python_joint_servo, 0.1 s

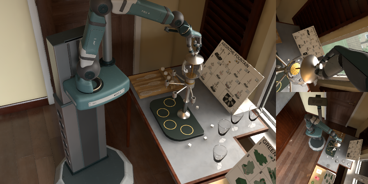R joints -69 7 107 24 -31, 258 511 477, 35 3 -94, -7 100 1, 11, tips 16 28 124, 16 63 126, 7 45 62. Torso joints 706. Base. Camera 1185 -515 1415, -60 43 -67, 56 83 4
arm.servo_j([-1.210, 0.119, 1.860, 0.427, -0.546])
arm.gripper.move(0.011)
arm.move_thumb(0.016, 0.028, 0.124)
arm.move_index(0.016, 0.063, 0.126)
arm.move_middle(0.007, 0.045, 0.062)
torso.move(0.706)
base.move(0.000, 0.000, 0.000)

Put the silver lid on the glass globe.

arm.servo_j([-1.211, 0.118, 1.860, 0.428, -0.546])
arm.gripper.move(0.015)
arm.move_thumb(0.016, 0.024, 0.124)
arm.move_index(0.016, 0.067, 0.126)
